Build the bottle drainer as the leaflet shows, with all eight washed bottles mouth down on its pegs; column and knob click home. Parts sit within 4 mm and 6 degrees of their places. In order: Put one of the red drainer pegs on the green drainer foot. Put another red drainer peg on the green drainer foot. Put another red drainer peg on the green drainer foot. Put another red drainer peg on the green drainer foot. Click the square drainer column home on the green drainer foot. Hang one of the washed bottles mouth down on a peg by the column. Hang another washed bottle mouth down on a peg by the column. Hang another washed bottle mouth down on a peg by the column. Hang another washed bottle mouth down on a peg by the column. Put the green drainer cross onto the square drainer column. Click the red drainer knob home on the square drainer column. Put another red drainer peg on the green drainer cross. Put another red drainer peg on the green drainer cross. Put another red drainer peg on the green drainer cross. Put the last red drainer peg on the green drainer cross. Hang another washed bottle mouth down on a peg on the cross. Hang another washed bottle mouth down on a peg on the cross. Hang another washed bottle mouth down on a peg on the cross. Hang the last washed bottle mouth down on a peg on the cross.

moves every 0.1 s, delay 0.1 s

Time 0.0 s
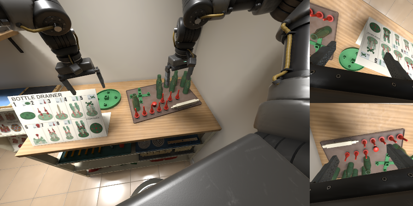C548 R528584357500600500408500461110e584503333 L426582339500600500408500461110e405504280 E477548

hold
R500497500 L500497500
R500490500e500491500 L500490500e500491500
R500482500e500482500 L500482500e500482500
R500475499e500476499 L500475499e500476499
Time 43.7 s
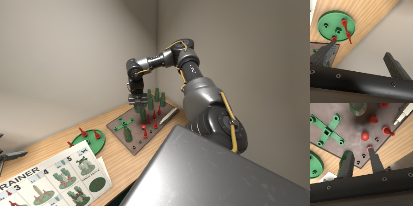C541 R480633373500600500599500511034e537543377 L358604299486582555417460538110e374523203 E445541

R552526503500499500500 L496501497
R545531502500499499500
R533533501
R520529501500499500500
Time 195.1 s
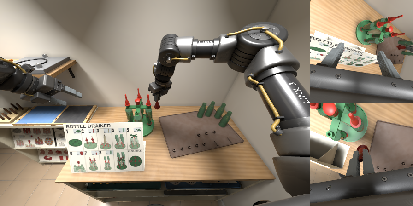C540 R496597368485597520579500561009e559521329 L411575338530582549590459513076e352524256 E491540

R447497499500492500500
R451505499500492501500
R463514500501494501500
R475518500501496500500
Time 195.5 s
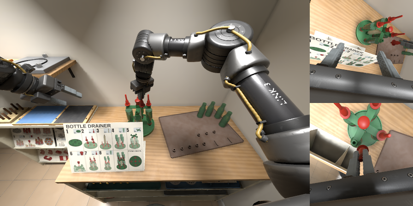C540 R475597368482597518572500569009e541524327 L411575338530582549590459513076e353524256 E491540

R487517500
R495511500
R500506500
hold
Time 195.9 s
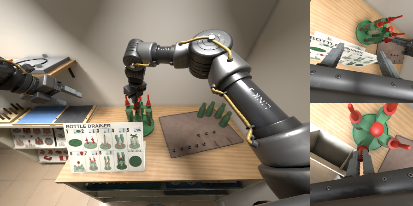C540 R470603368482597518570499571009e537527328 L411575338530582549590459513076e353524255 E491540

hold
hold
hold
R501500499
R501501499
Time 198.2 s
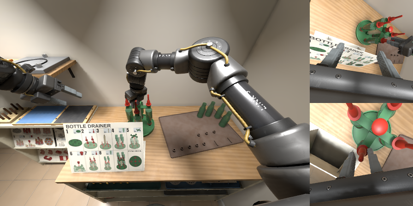C540 R470609367481597518570501571035e538531329 L411575338530582549590459513076e352524256 E491540

hold
R501498500
R501494499
R504487498
R508477497501501500500
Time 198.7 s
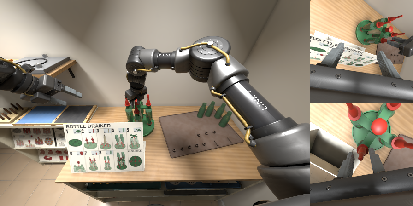C540 R471607367482597518570500571035e539529329 L411575338530582549590459513076e353524255 E491540

R514470499501503500522
R524470503501506500500
R536476508502510500500
R546487513503513501500
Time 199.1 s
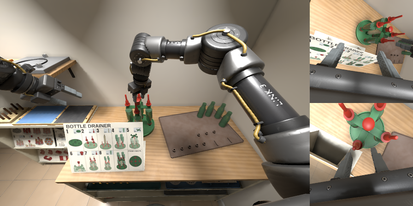C540 R480595368483596522576499565057e548522328 L411575338530582549590459513076e353524256 E491540

R553498517503515501500e542495503
R557507520503516500500
R556513519503516500500
R554517518503516500500
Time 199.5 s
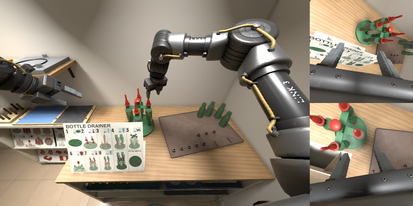C540 R502597376488595529589497546057e565522330 L411575338530582549590459513076e352524255 E491540

R553519517503516500500
R555521518504516500500
R555522518504516500500
R554522518504516500500
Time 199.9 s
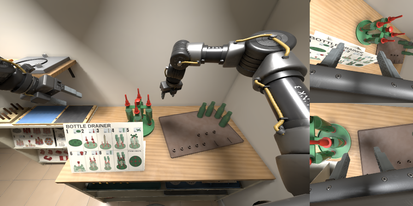C540 R528607384496593537597496522057e581528330 L411575338530582549590459513076e352524255 E491540

R553522517503516501500e530513497
R553523517503516501500
R553523517504516500500
R553523517504516500500
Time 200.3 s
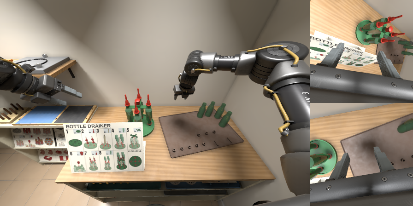C540 R549616391504591541600496499057e592535329 L411575338530582549590459513076e352524256 E491540

R555523517504516500500
R555522517504516500500
R553522516504516500500
R553522516504516500500
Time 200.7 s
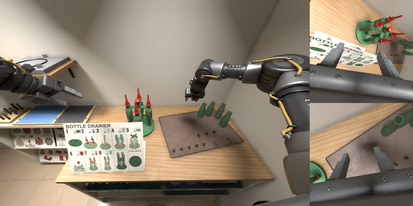C540 R572626398514589544597497476057e602543327 L411575338530582549590459513076e352524255 E491540

R553522516504516500500e513515496
R553521517504515500500
R547519517503513501500
R539520515503511501500
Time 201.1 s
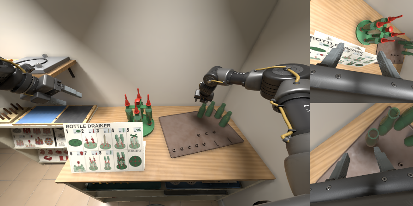C540 R591633404521587544591499458057e606549326 L411575338530582549590459513076e352524255 E491540

R527517512502507500500
R515513508501504499500
R505507505
hold
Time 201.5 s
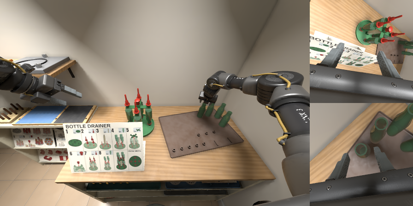C540 R598639408524587544588500452057e605554327 L411575338530582549590459513076e352524255 E491540

hold
hold
hold
R501504502
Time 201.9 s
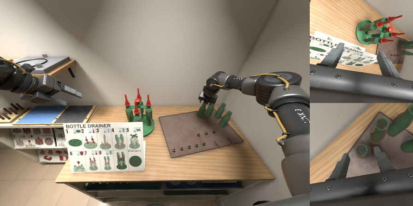C540 R598639408525586544588500452057e605554327 L411575338530582549590459513076e352524256 E491540

R502508504
R503515506
R505518508500500501500
R505516507
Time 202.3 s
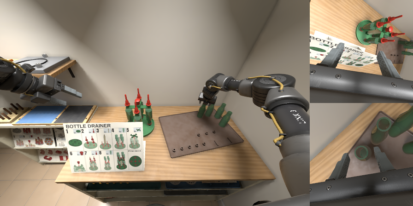C540 R600644411524587544588500452057e603558328 L411575338530582549590459513076e353524255 E491540

R504511505
R501505502501500500500
hold
hold
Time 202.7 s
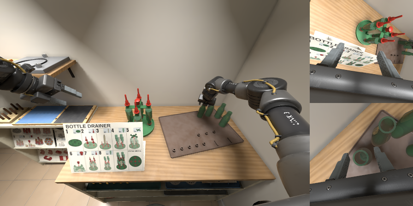C540 R600647412524587544588500452057e602561328 L411575338530582549590459513076e352524255 E491540

R501499500500500500460
R501500500500500500460
R500500500500500500460
hold
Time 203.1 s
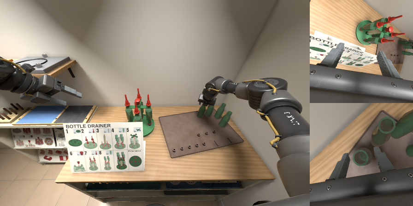C540 R601647412524587544588500452035e602561328 L411575338530582549590459513076e352524255 E491540

R500500500500500500460
R500500500500500500469
R500499500 L501500500
R500495500 L505498501501500498500
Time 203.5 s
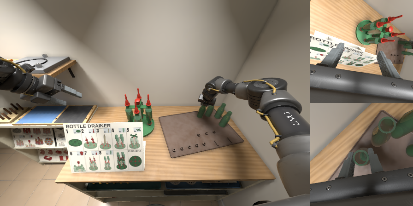C540 R601647412524587544588500452031e602561329 L411575338530582549590459513076e353524256 E491540

R500489499 L511494502502499495500
R499478499500500501500 L521491504503498491500
R497468497499500503500 L532488506505498487500
R493460496499500508500 L541489508507498484500
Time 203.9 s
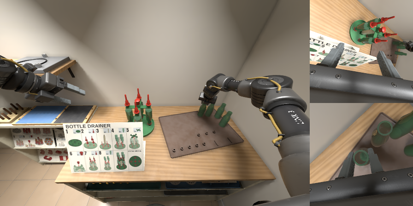C540 R600639411522587544588502452031e604556327 L420572340538576553585448513076e352525257 E491540

R489457493498500512500e515473490 L546491510508497482500e500510510
R485456490498500516500e517473488 L549494510508497481500e501512514
R480457488497500518500 L549497510508497480500e504515518
R475460484497500520500 L548500510508497480500
